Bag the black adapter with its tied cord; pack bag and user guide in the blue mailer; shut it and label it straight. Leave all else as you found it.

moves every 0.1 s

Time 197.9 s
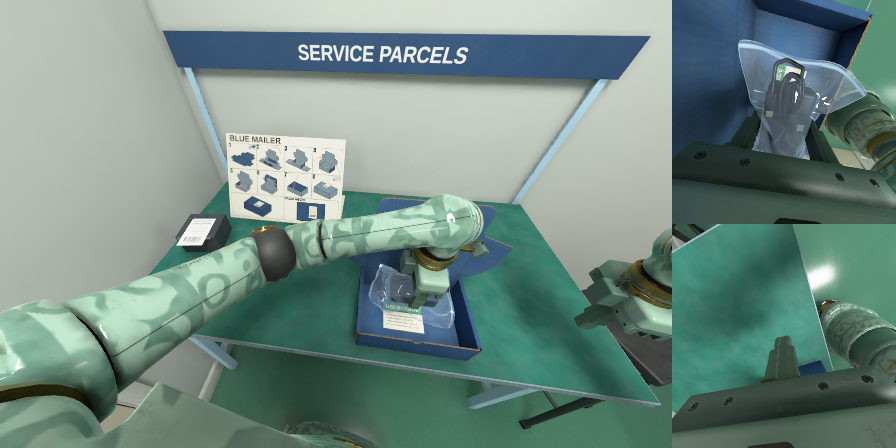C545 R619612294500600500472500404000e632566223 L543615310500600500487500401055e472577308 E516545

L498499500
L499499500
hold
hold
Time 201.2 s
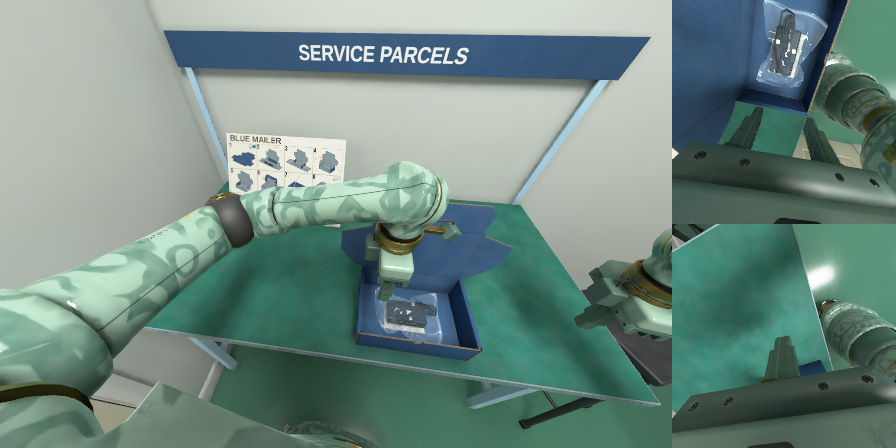C545 R619612294500600500472500404000e632566223 L525601308501600500487500401057e456567318 E516545

L500500500
L499500499500500500496
hold
L500499500500500500496
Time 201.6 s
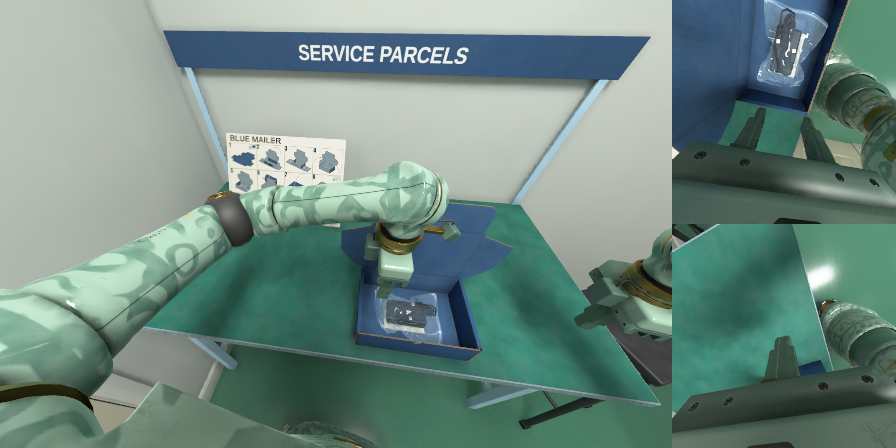C545 R619612294500600500472500404000e632566223 L525601308500600500487501401049e455566318 E516545

R500495500e501492500 L500495500e497481504
R500487499e501481499 L499488499e494459507
R500479499e501473499 L499479500e493447505
R499474499e500471499 L499474499e495445502
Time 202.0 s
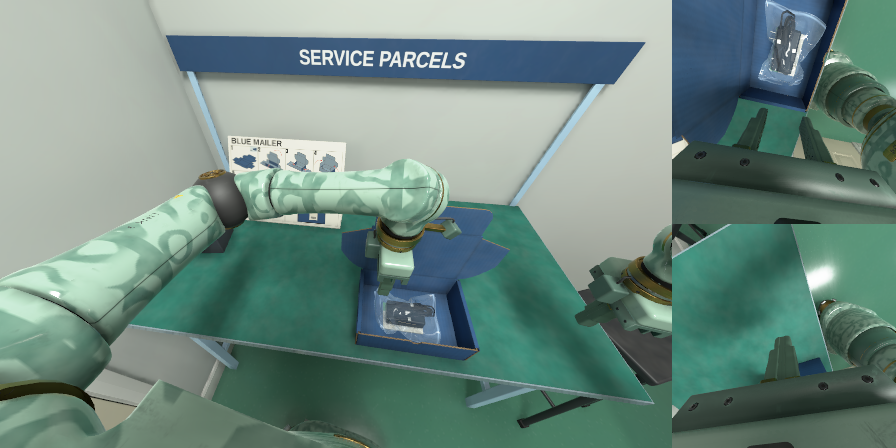C545 R620611295500600500472500404000e633564224 L525600309500600501486501401045e454556322 E516545

R499472499e500470500 L499471500e496447500
R500476500e499473499 L500475500e497456498
R500478500e499475499 L500477499e498462497
R499478500e499477499 L500478499e498466497
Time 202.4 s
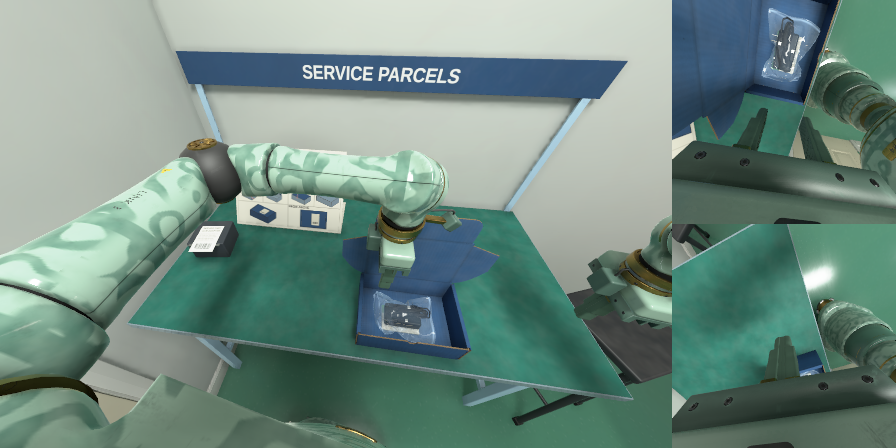C545 R620610298500600500472500404000e633561226 L526599312500600501486501401045e454546324 E516545

R499479499e499478499 L499479500e498469497
R500481500e498479500 L499481500e499471497
R500481500e498478500 L500480500e499470496
R500479500e499476500 L500479500e500468496
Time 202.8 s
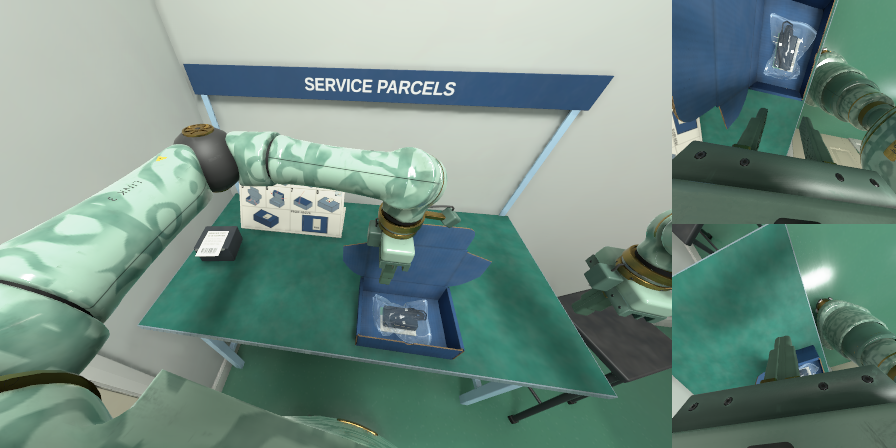C545 R621610300500600500472500404000e633561228 L526599314500600501486501401045e454542324 E516545

R500478500e499476500 L500479500499499500500e500467496
R500483499e498479500 L500483500e500471496
R500491499e499484500 L500490500e500478497
Le499489499
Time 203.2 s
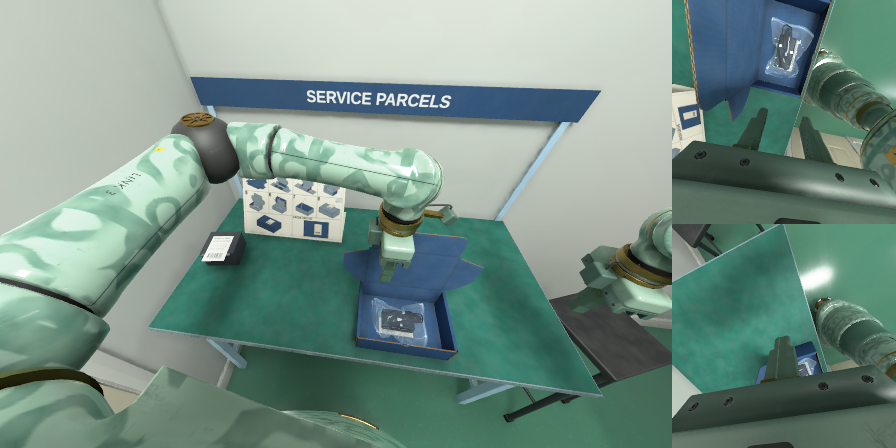C545 R622612302500600500472500404000e633560230 L527601316500600500487500401045e455538325 E516545

hold
hold
R499498500
L499499499
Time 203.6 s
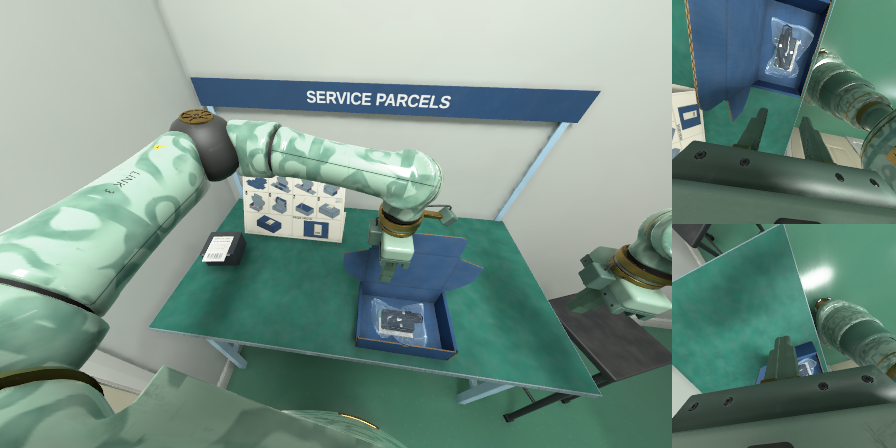C545 R621612301500600500472500404000e633560230 L527601316500600500487500401045e455537324 E516545

B500499500
B499495502
B498488504
B496481506
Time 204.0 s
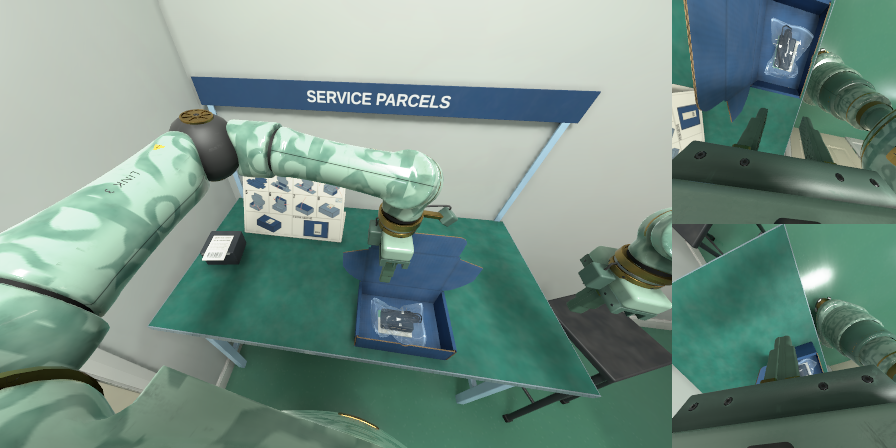C545 R622612301500600500472500404000e634560229 L527601316500600500487500401045e456537324 E516545

B495476507
B495470509
B494465510
B493461512
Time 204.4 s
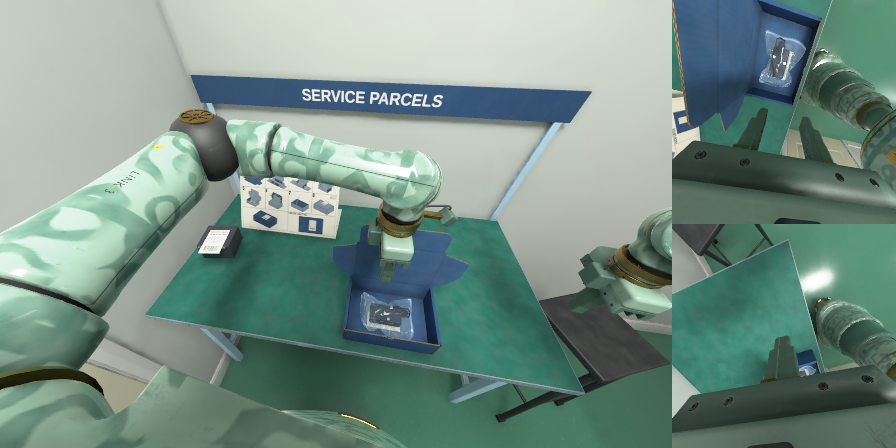C545 R622612301500600500472500404000e634560230 L527601316500600500487500401045e455537324 E516545

B492458513
B492455513
B492454513
B492454514
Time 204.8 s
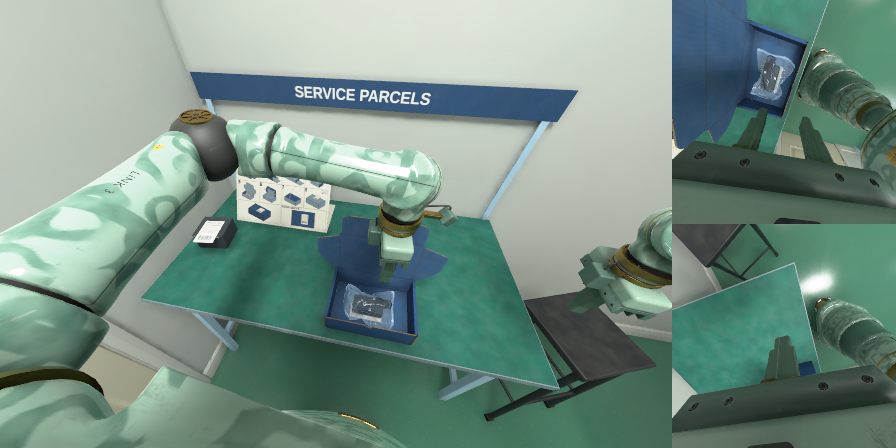C545 R621612302500600500472500404000e633560230 L527601316500600500487500401045e455537325 E516545

B492454514
B492456514
B493459513
B493462511
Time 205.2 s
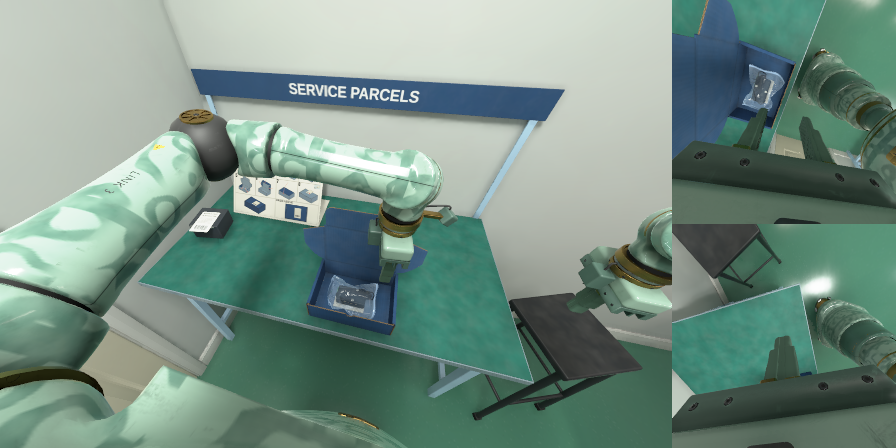C545 R621612302500600501472500404000e633560230 L527601316500600500487500401045e454537325 E516545

B494466510
B495471509
B496477507
B497483505
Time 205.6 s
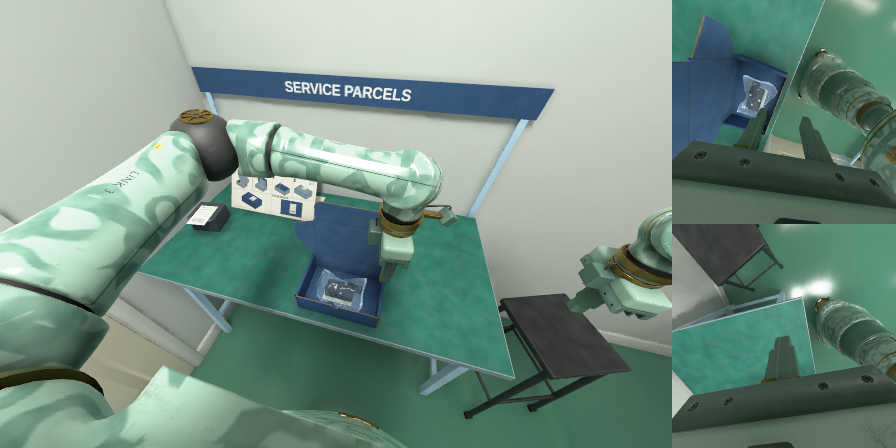C545 R621612302500600500472500404000e633560230 L527601316500600500487500401045e454537325 E516545

B498490503
hold
hold
R494499502500500500510 L494500502
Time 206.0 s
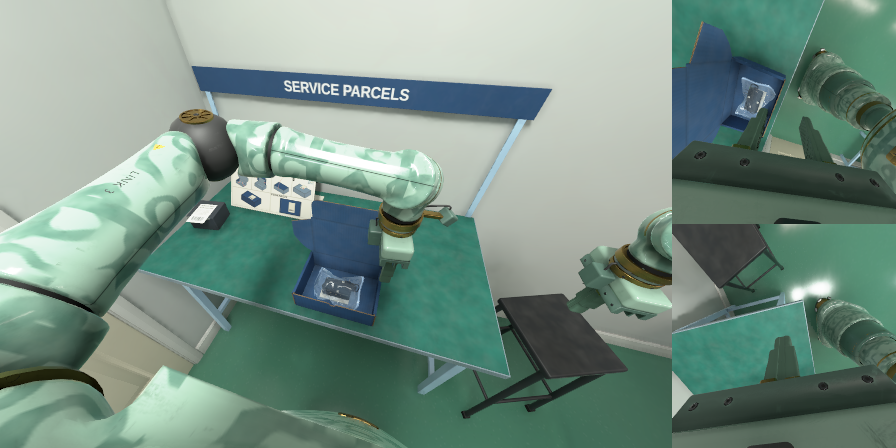C545 R621612302500600500472500404000e633560230 L527601316500600500487500401045e455537325 E516545

R475499511500500500509 L476503514500501500500
R453499520500500500507 L455506526500503500500
R440498527 L441508534499503500500
R437498528500500500515 L439508535499503500500
